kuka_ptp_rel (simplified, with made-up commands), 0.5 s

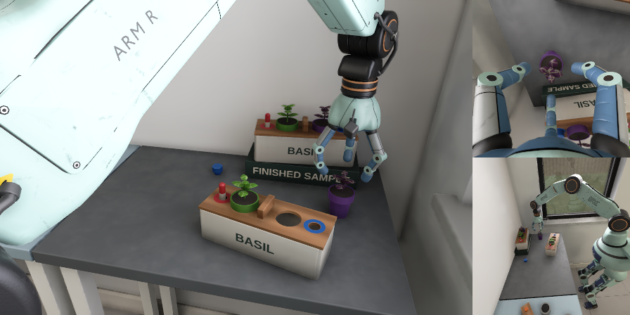R joints 27 43 73 5 57 -82, 530 -277 918, 0 0 -100, 61 79 0, 73, tips 0 -44 147, 38 22 147, -38 22 146. Torso joints 267. Base. Camera -95 -202 1261, 86 20 -48, 23 -97 -1

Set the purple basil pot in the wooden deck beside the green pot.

PTP_REL {A1 -0.28, A2 3.87, A3 0.98, A4 0.23, A5 -4.86, A6 -0.18}
GRIP(62.0)
SET_thumb({thumb_x 0.0, thumb_y 3.8, thumb_z -0.5})
SET_index({index_x -2.1, index_y -1.3, index_z 0.6})
SET_middle({middle_x 2.1, middle_y -1.3, middle_z 0.6})
